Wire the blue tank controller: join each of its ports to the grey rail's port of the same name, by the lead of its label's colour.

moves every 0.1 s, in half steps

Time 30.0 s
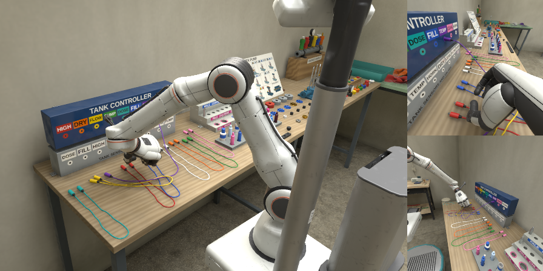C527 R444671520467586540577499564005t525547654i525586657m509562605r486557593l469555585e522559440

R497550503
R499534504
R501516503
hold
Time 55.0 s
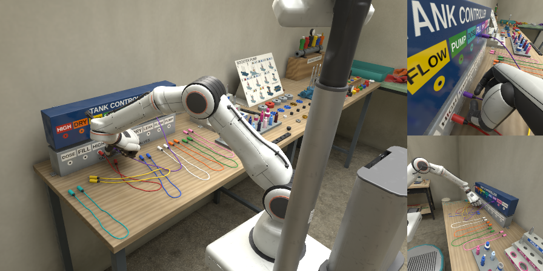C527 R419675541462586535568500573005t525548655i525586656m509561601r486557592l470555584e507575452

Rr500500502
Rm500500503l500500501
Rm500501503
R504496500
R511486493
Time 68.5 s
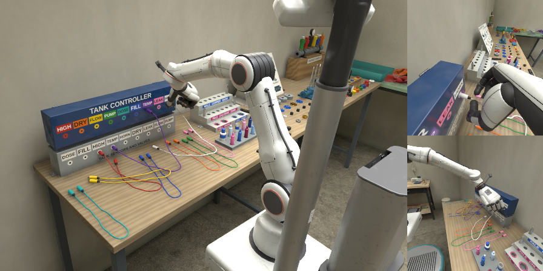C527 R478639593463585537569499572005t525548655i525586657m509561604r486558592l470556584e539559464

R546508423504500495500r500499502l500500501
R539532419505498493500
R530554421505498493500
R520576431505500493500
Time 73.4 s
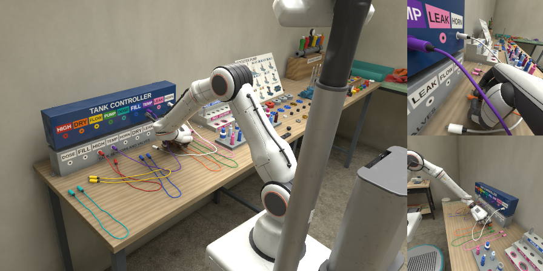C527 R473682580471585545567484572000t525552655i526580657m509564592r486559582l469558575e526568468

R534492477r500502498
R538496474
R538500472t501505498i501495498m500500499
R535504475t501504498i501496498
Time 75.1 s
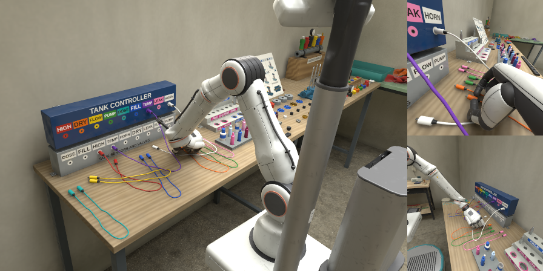C527 R486684570471585545567484572002t525550655i526582657m509564590r486561580l469559573e532562463

Rm500499507r500499502l500500504
Rm500498510r500497509l500500505
Ri500501500m500498510r500498508l501499505
Rm500499507r500499504l501500504
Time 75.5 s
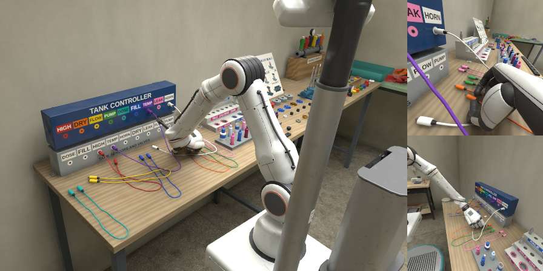C527 R486684570471585545567484572005t525547655i525586657m509562600r486558588l469558579e532562463

Rr500500503l502497505
Rm499501503r500500503l501498504
R504492495r500500503l501498503
R510480491r500500503
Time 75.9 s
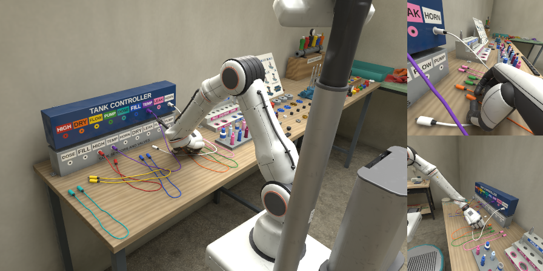C527 R486684570471585545567484572006t525547655i525586657m509562605r486557592l470555584e532562463

R516466485m500500501
R520456482
R524442477
R528432472
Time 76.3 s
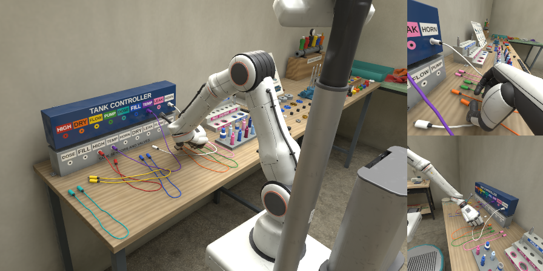C527 R490675566471584545567484572006t525547655i525586657m509562605r486557594l470555584e538556456

R521426461500498500500
R504430444498494499500
R482444429496488500500
R461462423496482500500
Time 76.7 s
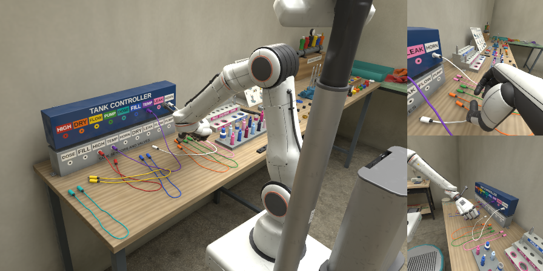C527 R491660555469585543564485575006t525547655i525586657m509562605r486557594l470555584e549549443

R449478421496478500500
R443486419495476502500
R440490420495476502500
R436494425493476502500
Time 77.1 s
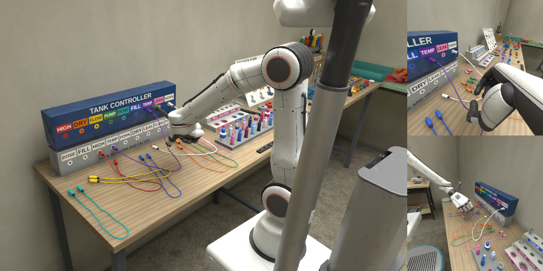C527 R479657537462585536551487585006t525547655i525586657m509562605r486557594l470555584e554546434

R429500426493476502500
R425506431492476503500
R423512437492474503500
R422516441495474502500
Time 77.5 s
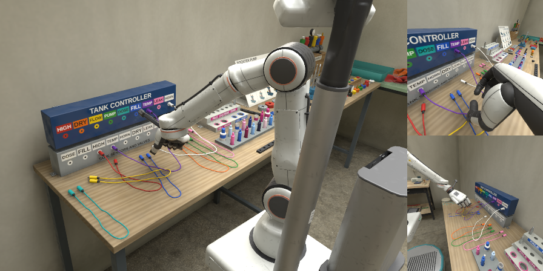C527 R463658522456586525536491593006t525547655i525586657m509562605r486557594l470555584e554546432

R419518442495476502500
R419520442495476502500
R418522446494476504500
R416526451492474503500
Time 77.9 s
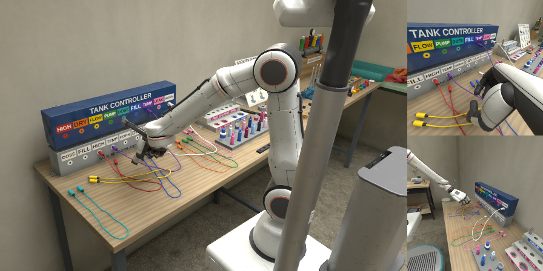C527 R445662509452586515520494598006t525547655i525586657m509562605r486557594l470555584e547547433

R418534463493474502500
R420542479495476502500
R428548492496478505500
R442546502496482505500
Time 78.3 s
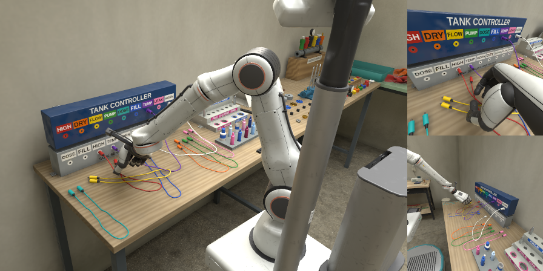C527 R427671503450586503503498600006t525547655i525586657m509562605r486557594l470555584e535552438

R455538506497488503500
R464528506
R475520503499498502500
hold
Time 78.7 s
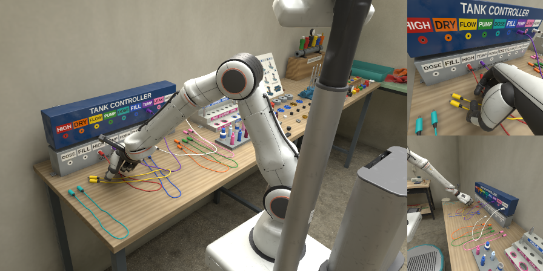C527 R419678504449586499497500600006t525547655i525586657m509562605r486557594l470555584e527556441

R500500500
hold
hold
hold
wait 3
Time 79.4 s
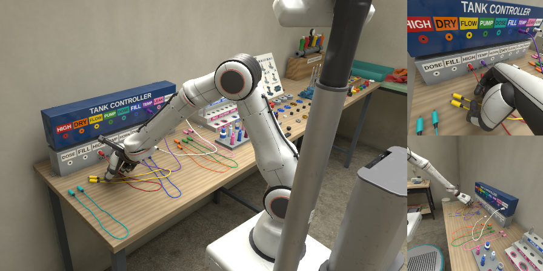C527 R419678504449586499497500600006t525547655i525586657m509562605r486557594l470555584e527557442

R487504501500494500500t500499500i500501500
R471512504500490500500
R469518503500488500500
R476520502499490502500
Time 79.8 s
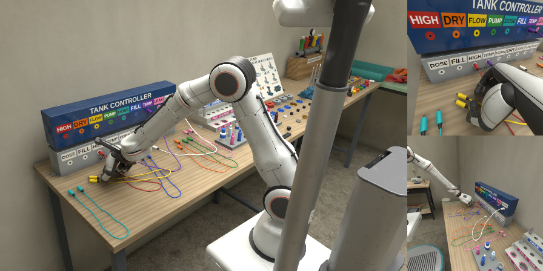C527 R413681504449586495491500600007t525546655i525587657m509562605r486557594l470555584e523559444

R487520501499494502500
R493516502
R496508500
R496504500
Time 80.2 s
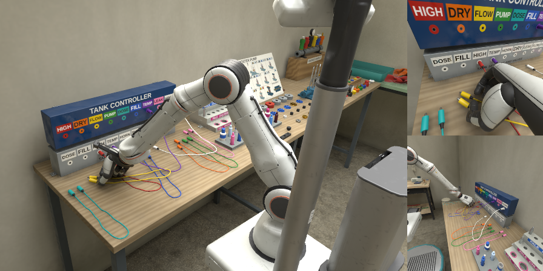C527 R411685505449586494488500599007t525547654i525587657m509562605r486557594l470555584e520561445

R490502498
R482502497t499499501
R477504498
R479506499
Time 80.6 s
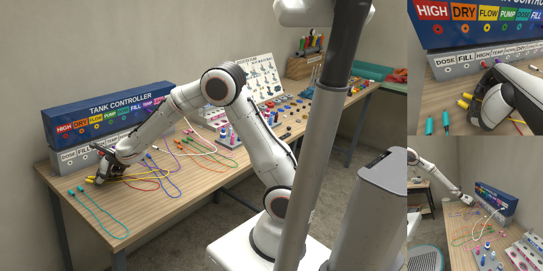C527 R407685504449586494488500599006t524547654i525587657m509562605r486557594l470555584e518563446

R487504500t499498501
Ri499500500
Rl500501501
Rt500498501
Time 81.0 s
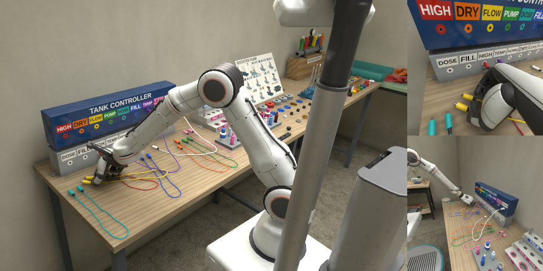C527 R405685505449586494488500599007t524546654i525587657m509562605r486557594l470555585e517564446

R501504498
hold
hold
Ri500501500
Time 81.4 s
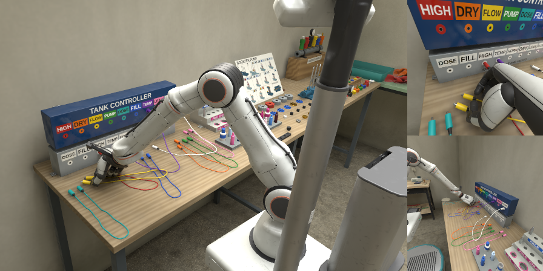C527 R405685505449586494488500599007t524546654i525587656m509562605r486557594l470556585e517564446

hold
Rl501500500
Ri499501500
hold
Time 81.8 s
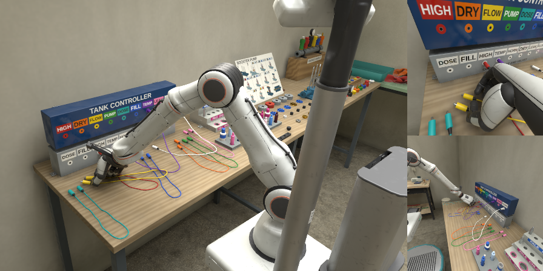C527 R405685505449586494488500599007t525546654i525588656m509562605r486557594l470556585e517564446

hold
Rl500499500
Ri499500501
hold
Rt499498502
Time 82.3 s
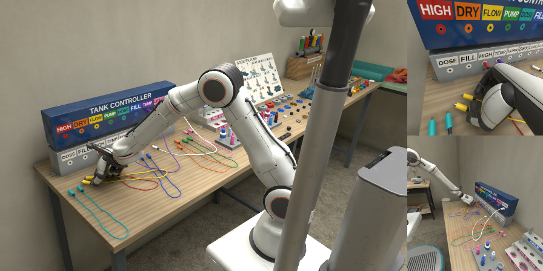C527 R405685505449586494488500599007t525546654i525587656m509562605r486557594l470555585e517564446

R501498498
R501490498500498500500
R496488499502490494500t499499501
R492490499502480488500i500500499
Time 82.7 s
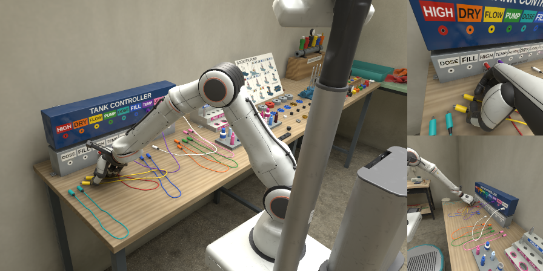C527 R405684504451587493485500599009t524544656i525588657m509562605r486557594l470555585e517564446

R494496498502482490500t500501499
R500504500
R498506499t501501499
R494506498500500500500t501501499
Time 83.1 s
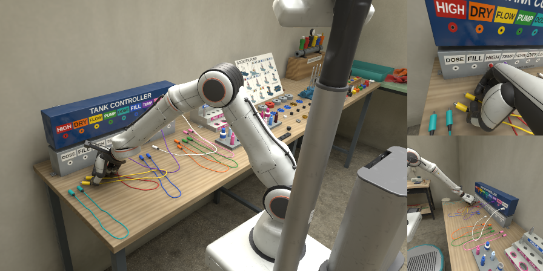C527 R404685504456589490477500597008t524545655i525588656m509562605r486557594l470555585e517564447

R494504498
hold
hold
Ri500500501
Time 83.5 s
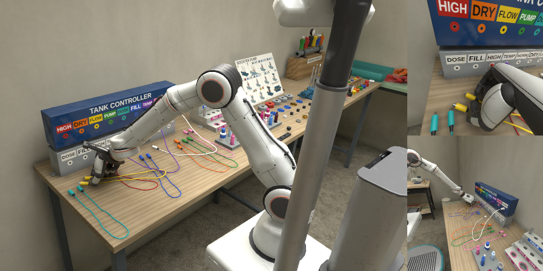C527 R403685504456589489477500597007t525546654i525587656m509562605r486557594l470555585e516565447

hold
Rt500502501i500498501
R498502499t499504500i500495500
R496502499
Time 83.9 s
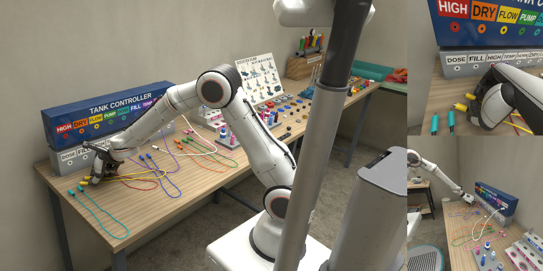C527 R402685504456589490477500597003t524549654i525584656m509562605r486557594l470555585e516565447

Rt500504500i501495500
Ri500495500
Ri500495500
Rt500502499i500497498m500500499r500500499l500501499
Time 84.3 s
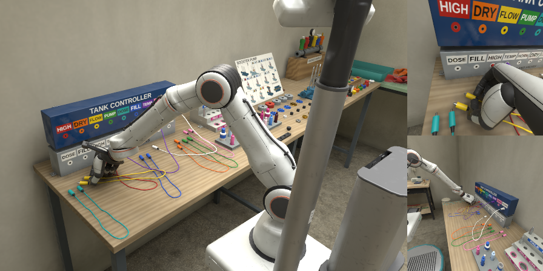C527 R402685504456589490477500597000t524551655i526581657m509561605r486557594l470555585e515565447

Rt501508497i502492496m500500496r500500496l500501497
R503500499t502513494i503487493m500500495l501500496
R503494499m500500495r500500496l501501496
R504486501m500500495r500500496l501501496
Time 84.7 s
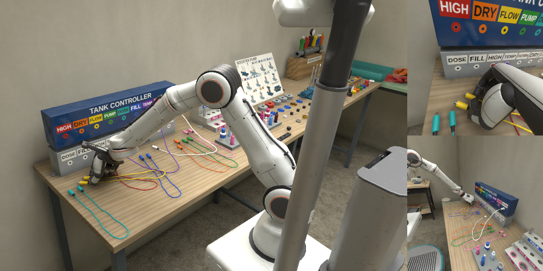C527 R402685504456589489477500597000t525552654i527579656m509562599r486557589l470556580e516565447

R507476503502506501500t501508497i501491496m500500496r500500496l501501496
R510470502502512501500t501505499i500494498m500500496r500501496l500501497
R511464498500522500500t501506498i500494497m500500496r500501496l500501497
R515462499500530500500t501507497i501492496m500500496r499501496l500501497
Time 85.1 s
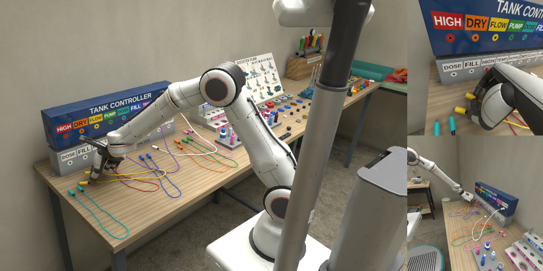C527 R404679504455589495489500599000t525552654i526580657m509562594r486558584l470558576e518563444

R522458500500534500500t501509496i502491495m500501496r499501496l500501497
R525456501500534500500t501510495i502490494m500501497l500501497
R527452502501534498500t501511495i501489494m500502498r500502498l500501498
R530446505501534498500t502513494i502488493m500501498
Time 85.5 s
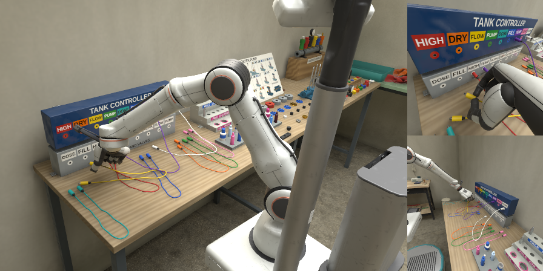C527 R409669505455589508515499599000t524552654i526579657m509563590r486559580l469559573e520560440

R530442511498532499500m500501499r500502499
R529438519498532499500i503487493
R527432530501534498500
R523432534501534498500
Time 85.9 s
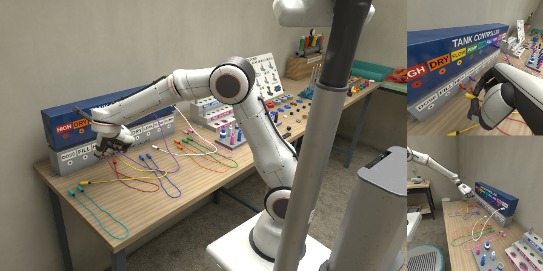C527 R415655511458589518539500592000t524552654i528579657m509564589r486561580l469559572e523558438

R518434537500534500500
R512440541500534500500
R501456543501534498500
R488474544501532498500
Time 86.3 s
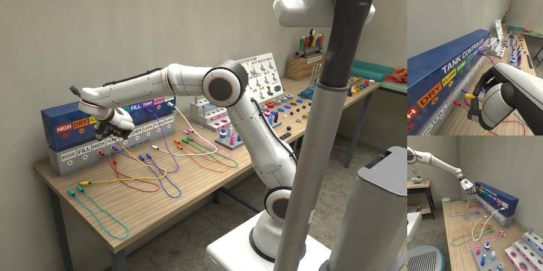C527 R417644520464589527561500579000t524552654i528579657m509564589r486561580l469559572e519561440

R479492539500524500500
R477500532502516501500
R481502523
R485502516
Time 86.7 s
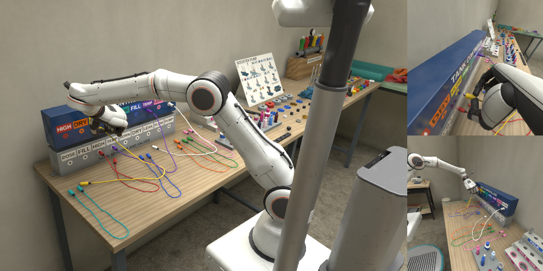C527 R412645526467589531568500573000t524552654i528579657m509564589r486561580l469559572e509569445

R495500509
Rt502509496i500491495r499501499
Rt502505498i500494497m500500499
Ri500494497
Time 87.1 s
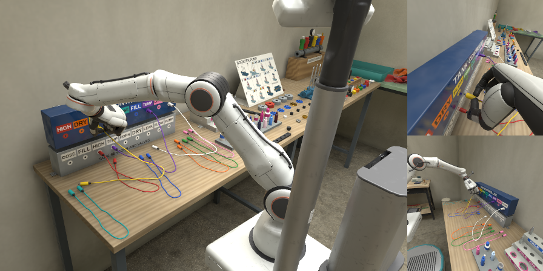C527 R411645527467589531568500573000t525552654i526579657m509564589r485561579l469559572e509570445

hold
R502498501t501508497i501492496m500500501
R498498506498496499500t502511495i502490494
R493498512498494499500i502489494
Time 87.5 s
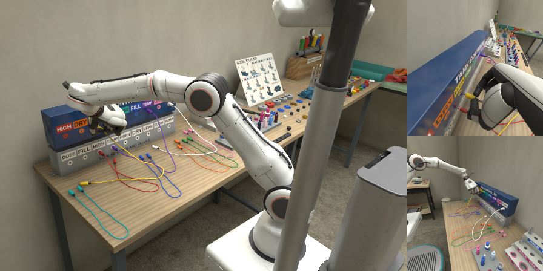C527 R410645528467589530567500574000t525552654i526579657m509564589r485561579l469559572e508571445

R491498514t502512495
R489496513
R488494510
R488492510
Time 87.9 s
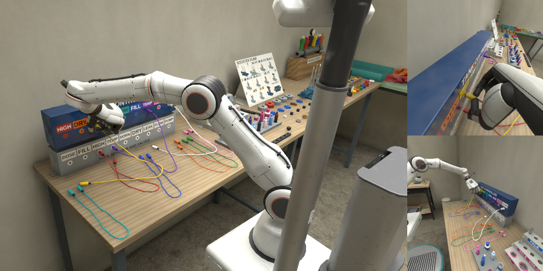C527 R408644530467589530566500575000t524552654i526580657m509564589r485561579l469559572e506573447

R485492511t503513494i503486493
R484494513t503516493i503484491
Rt504518491i504481489
Rt505520490i505479487
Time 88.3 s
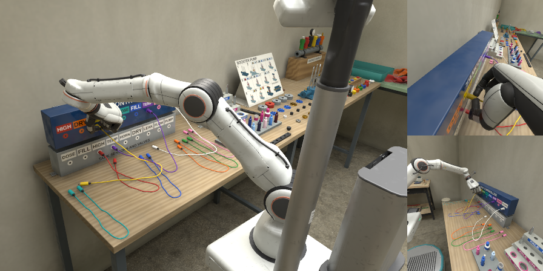C527 R406644532466589530567500574000t522553654i526580657m509564589r485561579l469559572e504576448

Rt506522488i505476485
Rt506523487i505476484
Rt506521489i505477486m500500499
R496496500t506517492i504481489r500501499l500501499
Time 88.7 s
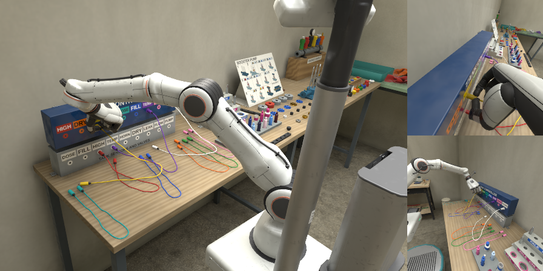C527 R406644532466589530567500574000t521553654i526580657m509564589r485561579l469559572e504576448

R499496497t505512495i503485492m500501498r500501498
R502496494t504508497i502489495
R502496494t504506498i502492496
R502496494t503504498i501493496m500500501r500500501
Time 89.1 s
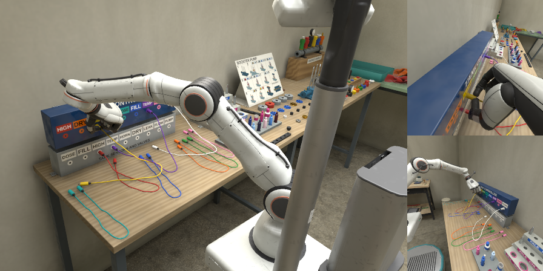C527 R406644531466589530566500575000t523553654i526580658m509565587r486562578l468560571e505575448

Rt503503499i501494497m500499501l501499501
Rt502503499i501495498m500499502
Rt502502499m500499503r500499502l501499502
Rt501502499i500497498
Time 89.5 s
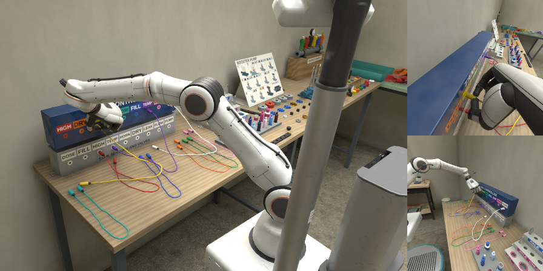C527 R407644531466589530566500575000t524552654i526581658m509564590r486561580l469559573e505574447

Rt500501500i500499499m500500499r500500499l500501500
Rt500499500i500500499l500501499
Rt500498500i500501500
Rt500497500i500501500
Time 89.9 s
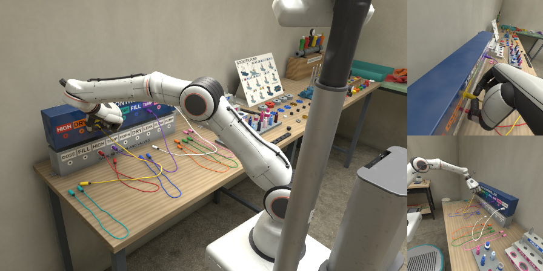C527 R406644531466589530566500575001t524551654i526583658m509564589r486561579l468560572e505575447

Rt500497500i500502499
Rt500497500i500503499
Ri500503499
Ri499503500m500500501r500500501l500499501
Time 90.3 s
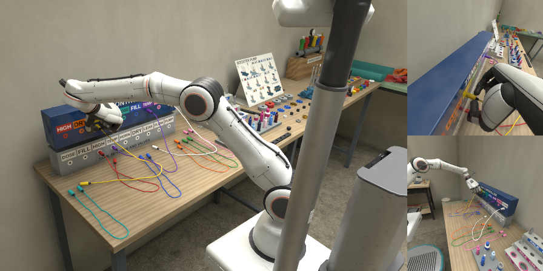C527 R406644531466589530566500575006t524548654i526586657m509564589r486561579l468560572e505575447

Ri499501500m500499508r500499505l502496504
Rm500497510r500498505l501498504
Ri500499499m500498511r500497509l501498507
R504496500m500500504r500499506
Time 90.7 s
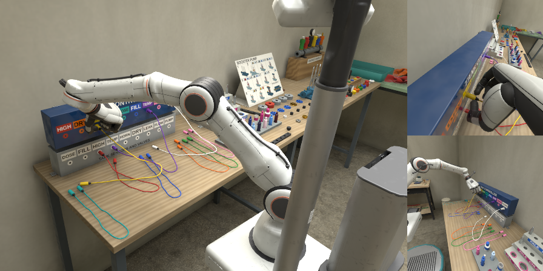C527 R406644531466589530566500575005t524547654i525587657m509561600r486558588l469556579e505575447

R508490495t501500500m500500503r500500505
R513482488i500499500m500500503r500500503l501500502
R519478479m500500503r500499504l501500502
R521482472m500501503l500500502
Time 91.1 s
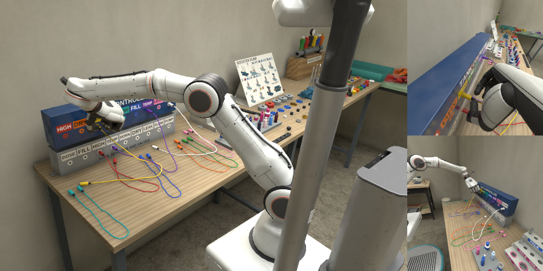C527 R409641527466589530566500575005t524547654i525586657m509561603r486557593l470556582e508571446

R527488463500496500500m500501503l500500502
R530492456500490500500l500500502
R534496449500480500500
R534504444499470502500l501499501
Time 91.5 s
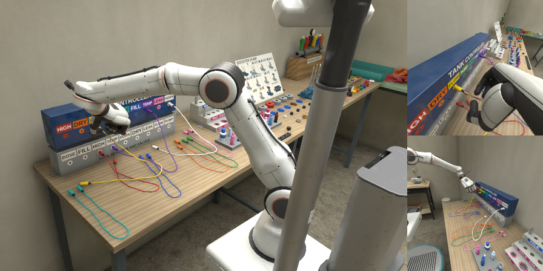C527 R415640517462589526557500582005t524547654i525586657m509562605r486557594l469556584e517562440

R529518440499466502500
R521532439499466502500
R512544445499466502500
R506552451499466502500
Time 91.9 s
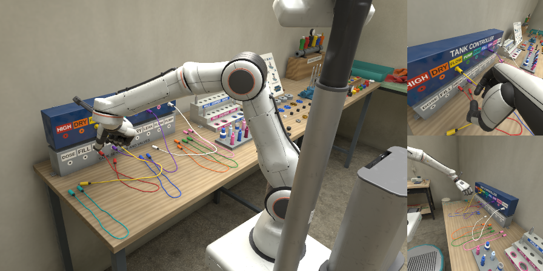C527 R418648504455588516534500594005t524547654i525586657m509562605r486557594l470555585e530554435

R499558457499466504500
R493560461500466504500
R488562474500466504500
R484562485499464504500
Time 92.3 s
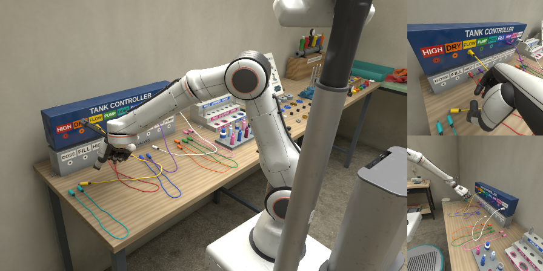C527 R415662496451587504508500600005t525547654i525586657m509562605r486557594l470555585e531553435

R482558497499464504500
R482550504500466504500
R479540509500468504500
R483536511501472503500
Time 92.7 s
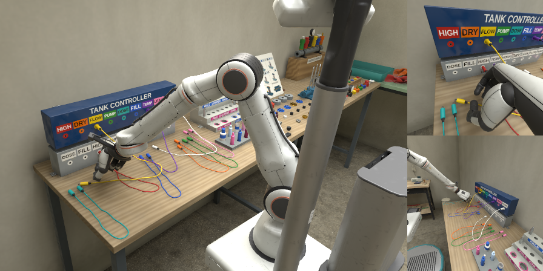C527 R410673495450586491482500598005t525547654i525586657m509562605r486557594l470555585e527556439

R488528510501484503500
R491520507
R495508507
hold
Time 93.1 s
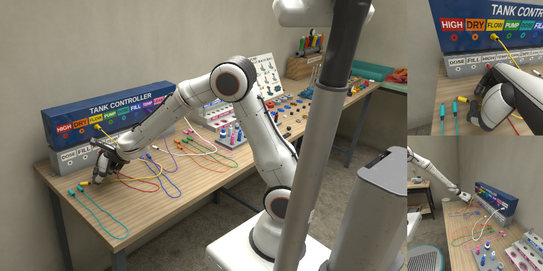C527 R408678496450586489477500597005t525547654i525586657m509562605r486557594l470555585e524558442

hold
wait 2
R500498500
R489502496
R477508493500498500500
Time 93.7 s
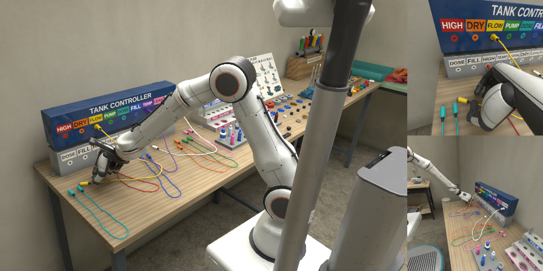C527 R407678496450586489478500597005t525547654i525586657m509562605r486557594l470555585e523559442

R471516493500496500500
R472518494
R483520494500498500500
R491520496
